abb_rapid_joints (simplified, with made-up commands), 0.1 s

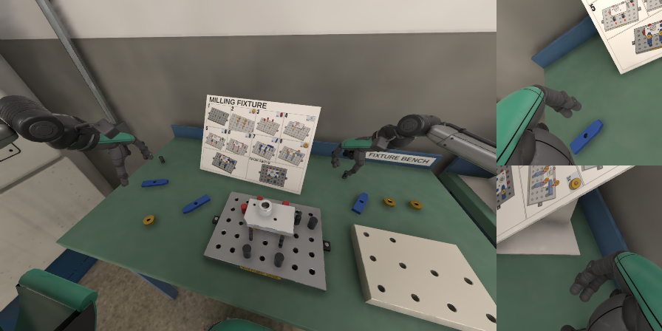R joints 82 44 -76 77 90 -57 -16, 615 -174 92, -2 0 -100, 70 71 -1, 35, tips 15 22 124, 23 72 125, 7 72 125, -10 40 66, -21 39 59. L joints 109 111 -94 130 74 -67 32, 384 425 171, 0 -1 -100, -99 -17 0, 95, tips 15 8 124, 23 -102 125, 6 -102 126, -10 -40 66, -22 -40 59. Torso joints 271. Base. Head 15 35. Camera 127 22 474, 73 21 -65, 26 -97 -2
T_ROB_R: MoveAbsJ [81.6,44.5,-76.0,77.4,89.8,-57.0,-16.3], v10, fine, tool0;
T_ROB_R: g_MoveTo 35.0;
T_ROB_R: Set_thumb [14.8,21.9,124.1];
T_ROB_R: Set_index [23.3,71.9,125.5];
T_ROB_R: Set_middle [6.6,71.9,125.2];
T_ROB_R: Set_ring [-9.5,39.9,65.7];
T_ROB_R: Set_little [-21.4,38.7,59.5];
T_ROB_L: MoveAbsJ [109.1,111.0,-94.3,130.2,73.5,-67.1,31.6], v10, fine, tool0;
T_ROB_L: g_MoveTo 94.6;
T_ROB_L: Set_thumb [15.0,7.8,124.4];
T_ROB_L: Set_index [23.4,-102.0,125.3];
T_ROB_L: Set_middle [6.0,-101.6,125.6];
T_ROB_L: Set_ring [-10.1,-40.2,65.9];
T_ROB_L: Set_little [-21.7,-39.5,59.4];
Set_torso [271.4];
Set_base [0.0,0.0,0.0];
Set_head [14.9,35.5];

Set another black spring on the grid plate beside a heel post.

T_ROB_R: MoveAbsJ [81.4,38.4,-73.9,62.2,92.9,-58.1,-27.6], v800, fine, tool0;
T_ROB_R: Set_thumb [14.9,22.4,124.0];
T_ROB_R: Set_index [23.3,72.0,125.4];
T_ROB_R: Set_middle [6.7,71.9,125.2];
T_ROB_R: Set_ring [-9.6,39.9,65.0];
T_ROB_R: Set_little [-21.3,38.8,59.6];
T_ROB_L: MoveAbsJ [109.2,111.0,-94.3,130.2,73.6,-67.1,31.6], v10, fine, tool0;
T_ROB_L: Set_thumb [15.2,7.2,124.9];
T_ROB_L: Set_index [23.4,-101.9,125.3];
T_ROB_L: Set_middle [5.9,-101.8,125.5];
T_ROB_L: Set_ring [-10.1,-40.2,65.4];
T_ROB_L: Set_little [-21.3,-39.6,59.1];
Set_base [0.0,-0.2,0.0];
